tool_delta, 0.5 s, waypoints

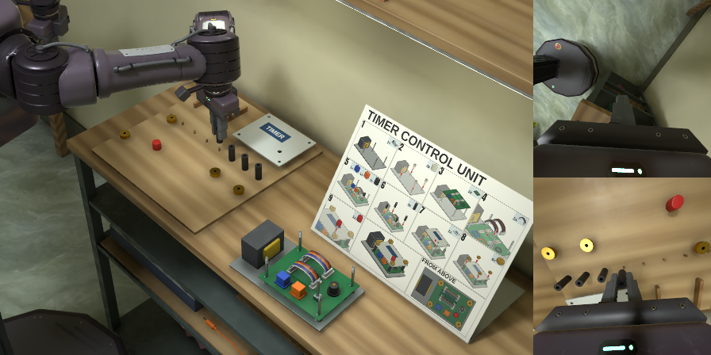R -113 1237 1555, 0 100 1, -60 0 80, 15. L -527 1171 1770, 0 100 -1, 35 0 94, 0. Base. Camera 1307, 0 66 75, 100 0 0

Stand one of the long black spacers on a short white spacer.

R511423427500500500486 L500500500500500500501 B500500500
